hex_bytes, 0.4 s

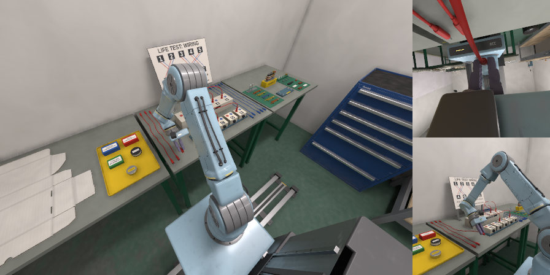R -136 574 436, 40 73 -56, 81 1 59, 11. Base. Camera 1497, 0 74 67, 100 0 0

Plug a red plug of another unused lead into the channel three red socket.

487A0E553960A906EFFFF800800800
